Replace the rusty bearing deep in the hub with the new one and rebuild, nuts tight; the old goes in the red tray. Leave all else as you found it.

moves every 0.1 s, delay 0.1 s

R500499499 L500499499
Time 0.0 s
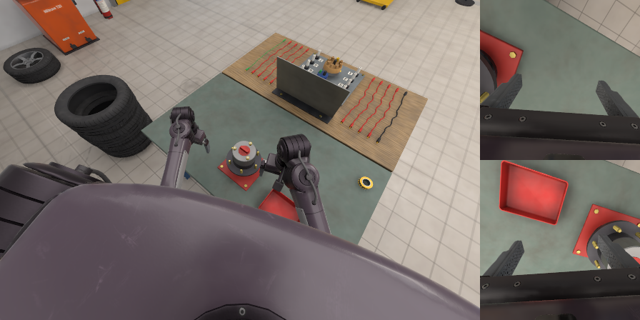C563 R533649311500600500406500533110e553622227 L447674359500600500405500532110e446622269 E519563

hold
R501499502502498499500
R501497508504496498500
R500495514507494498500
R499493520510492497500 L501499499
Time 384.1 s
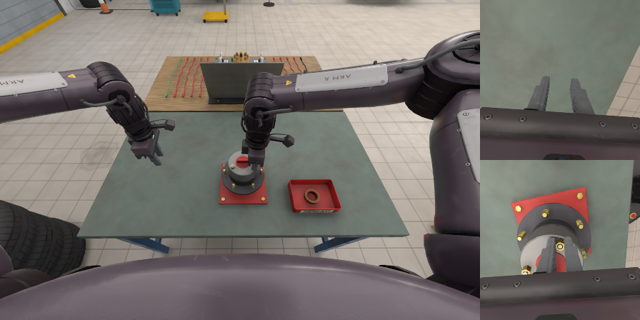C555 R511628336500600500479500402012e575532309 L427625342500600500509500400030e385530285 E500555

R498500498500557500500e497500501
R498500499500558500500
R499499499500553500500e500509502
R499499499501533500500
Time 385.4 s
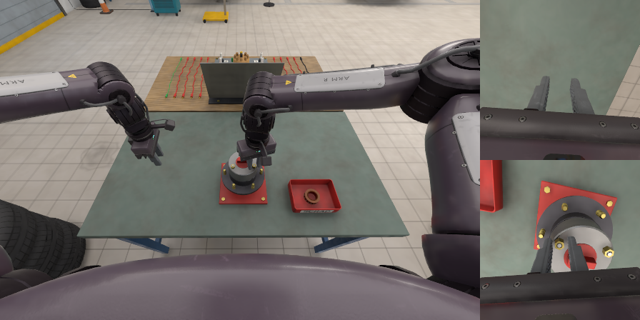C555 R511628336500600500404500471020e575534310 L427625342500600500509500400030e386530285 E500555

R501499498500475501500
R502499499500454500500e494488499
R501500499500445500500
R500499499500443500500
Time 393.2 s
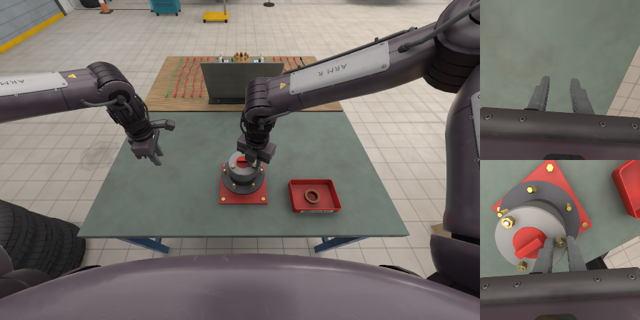C555 R511628336500600500592500460019e567518306 L427625342500600500509500400030e386530285 E500555

R501499499500445501500e498501501
R501499499500445500500e497500501
R501500499500445500500e497501501
R501499499500445500500e499502501
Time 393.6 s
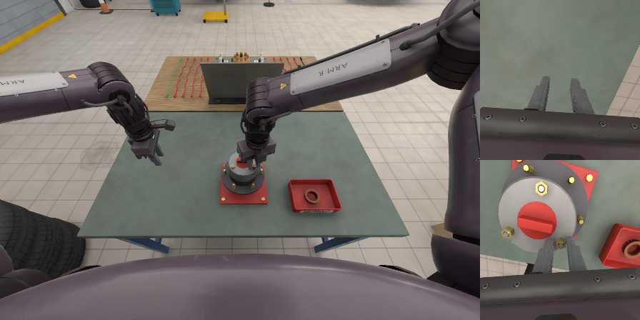C555 R511628336500600500591500542019e566517306 L427625342500600500509500400030e386530285 E500555

R501499499500445501500e501503501
R501499499500449501481e499502501
R502500499500468500500
hold
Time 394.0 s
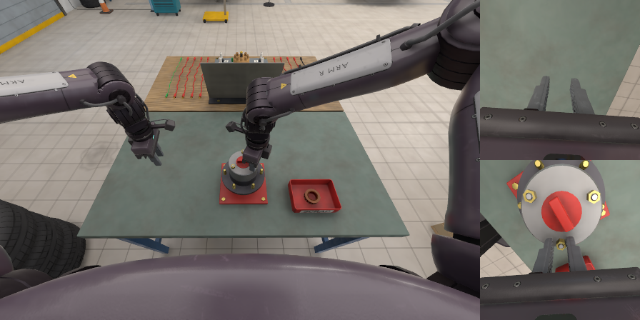C555 R511628336500600500532500595019e567517306 L427625342500600500509500400030e386530285 E500555

R501499499500498500500
R500499498
hold
R500499498500504500500
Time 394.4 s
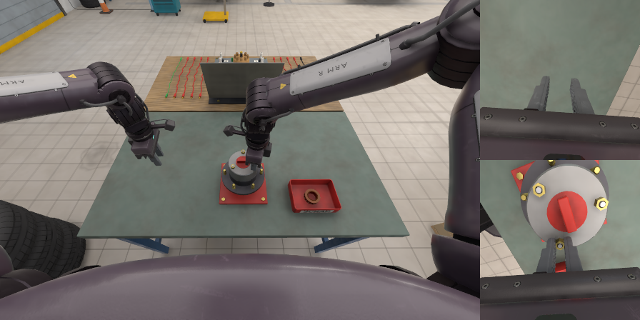C555 R511628336500600500522500598012e566516306 L427625342500600500509500400030e386530285 E500555

R500499498500523500500
R500499498500542500500
R500499498500551500500
R500499498500552500500
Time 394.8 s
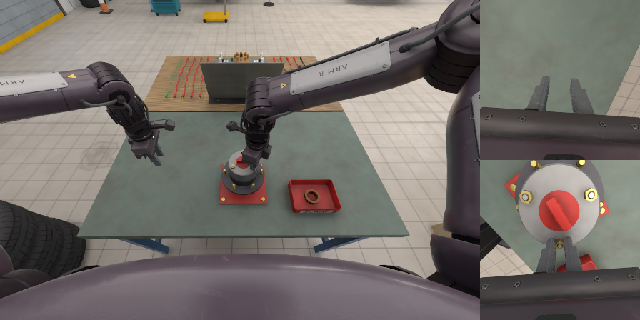C555 R511628336500600500552500585012e568519306 L427625341500600500509500400030e386530285 E500555

R500499498500552500500e506514504
R500499498500553500500
R500499498500553500500
R500499498501553500500
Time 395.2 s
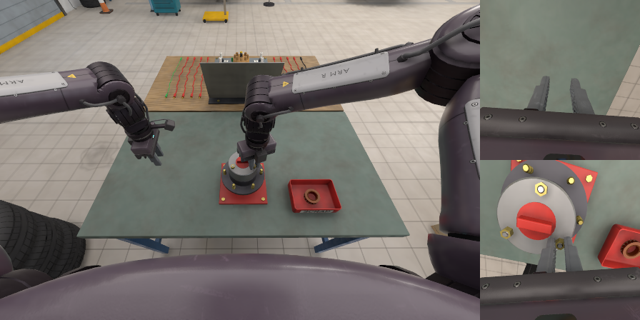C555 R511628336500600500597500523012e572525308 L427625341500600500509500400030e385530285 E500555

R500499498501553500500e503512503
R500499498500553500500
R500499498500553500500
R500499498500552500500e499504501
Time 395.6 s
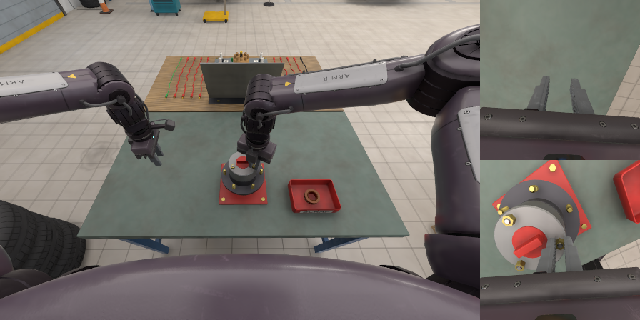C555 R511628336500600500585500447012e574531309 L427626341500600500509500400030e385530285 E500555

R500499498500552500500e496501501
R500499498500552500500e496501501
R500499498500553500500e497501501
R500499498500552500500e498502501
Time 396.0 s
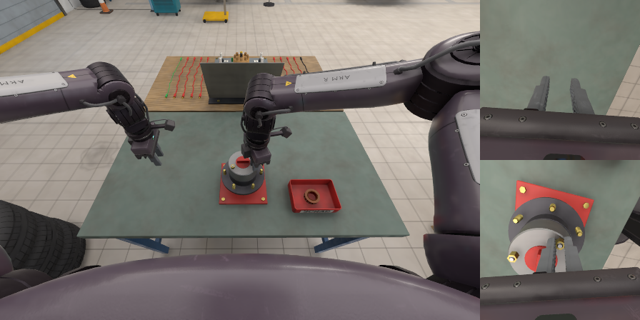C555 R511628336500600500522500402012e575532309 L427625341500600500509500400030e385530285 E500555

R500499498500552500500e496501501
R500499498500549500500
R500499498500531500500
R501499498500512500500
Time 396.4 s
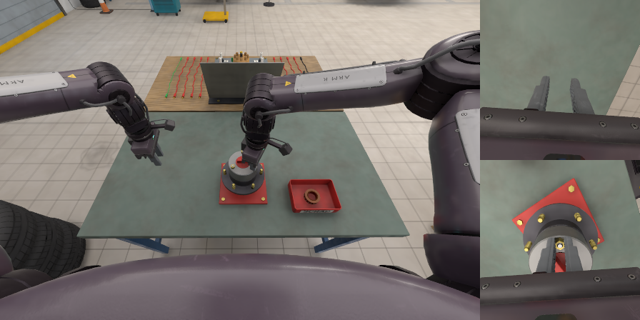C555 R511628336500600500449500414013e575533309 L427625341500600500509500400030e386530285 E500555

R501499498
hold
R501499498500501500510 L501499498500500500540
R501499498500501500506 L501499498500500500540
L501499498500500500540
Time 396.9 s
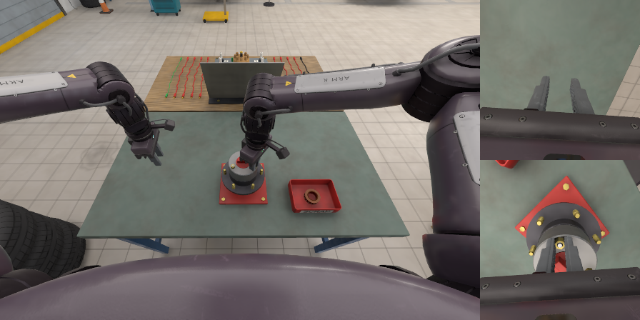C555 R511628336500600500440500420013e575533309 L427625341500600500509500400030e386530285 E500555

L501499499500500500540
L501499499500500500540
L501499499500500500540
L501499499500500500540
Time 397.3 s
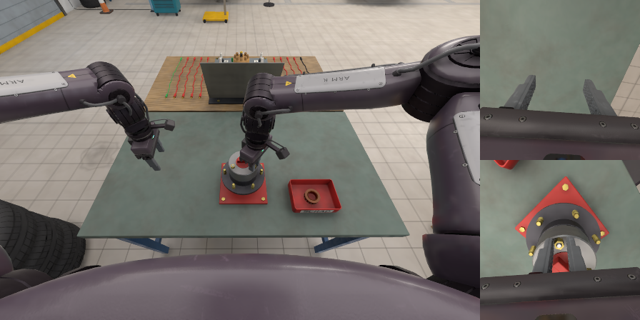C555 R511628336500600500440500420019e575533310 L427625342500600500509500400070e386530285 E500555

hold
hold
hold
hold
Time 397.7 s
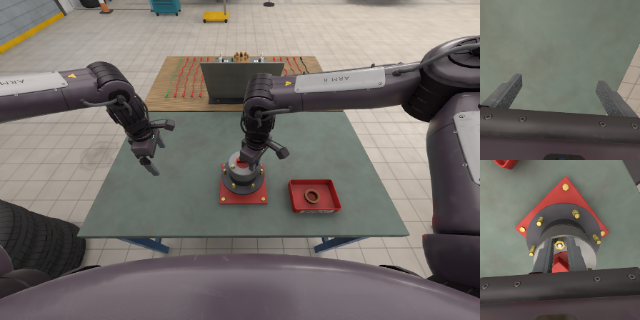C555 R511628336500600500440500420019e575533310 L427625342500600500509500400110e386530285 E500555

hold
R501498499e497496500
R501488499e498485497
R501478499e498479495
R505477499500497500500e502482494
